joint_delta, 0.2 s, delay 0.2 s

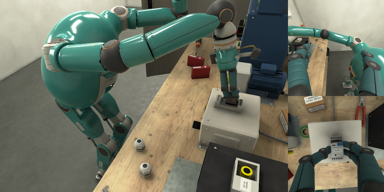R joints 121 43 -64 49 -101 95 -59, 709 -177 164, 31 -4 -95, -1 -100 4, 21, tips 0 -17 142, 12 21 145, -12 21 145. L joints 97 50 10 117 -59 85 -81, 304 70 413, -8 -95 -29, -99 9 -4, 126, tips 0 75 145, 12 -74 147, -12 -74 147. Torso joints 405. Camera 702 -757 569, -36 70 -61, 91 42 -6

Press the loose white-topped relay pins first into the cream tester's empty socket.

R503496498491503507495485t500539473i500464482m500464483 L504501499498500500501500 T499
